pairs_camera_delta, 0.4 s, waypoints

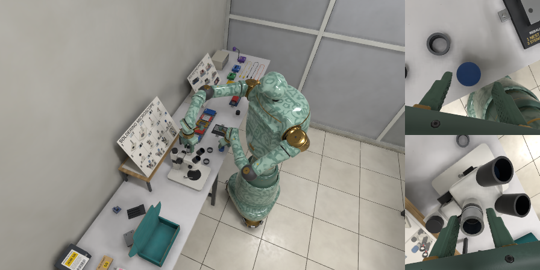R -80 79 1477, -1 67 74, 71 53 -46, 42. L 151 72 1761, -19 39 90, 87 -36 33, 62. Base. Camera 1443, 1 -67 -75

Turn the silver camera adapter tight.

R: position x=+0 y=+1 z=+1 rotation rx=+1.1 ry=-34.4 rz=-37.2 | L: position x=+0 y=+0 z=+0 | base forward=+0 left=+0 turn_left=+0.0
